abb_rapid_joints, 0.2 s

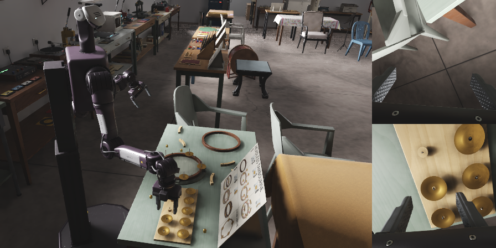R joints 2 9 61 94 11 -103 58, 254 -606 83, 1 0 -100, 76 -65 0, 63. L joints -21 -6 16 137 -2 -87 -79, 399 318 195, 46 13 -88, -78 -41 -47, 110. Torso joints 827. Base. Camera -60 -1523 973, 35 82 -45, 93 -37 3
T_ROB_R: MoveAbsJ [2.4,8.7,60.9,93.8,11.4,-102.5,58.0], vmax, fine, tool0;
T_ROB_R: g_MoveTo 63.4;
T_ROB_L: MoveAbsJ [-20.7,-6.3,15.6,137.2,-1.8,-87.1,-78.9], vmax, fine, tool0;
T_ROB_L: g_MoveTo 110.0;
Set_torso [826.8];
Set_base [0.0,0.0,0.0];

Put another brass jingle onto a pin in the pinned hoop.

T_ROB_R: MoveAbsJ [2.2,8.8,60.8,93.7,11.4,-102.3,58.1], vmax, fine, tool0;
